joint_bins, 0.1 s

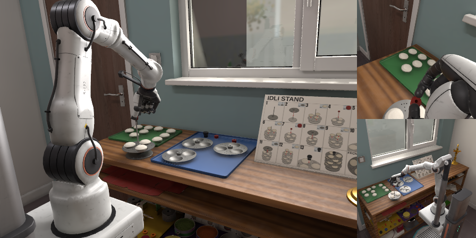R joints -12 7 112 37 43 -52, 581 258 998, -17 34 -92, 90 44 0, 6, tips 26 47 154, 26 84 157, 9 64 89, -14 61 79, -31 59 72. Torso joints 461. Base. Camera -337 -601 1312, 80 54 -25, 54 -84 -6

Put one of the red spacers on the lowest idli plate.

128 129 129 130 127 127 0 128 128 128 128 128 128 128 128 128 128 128 128 128 128 128 128 128 128 128
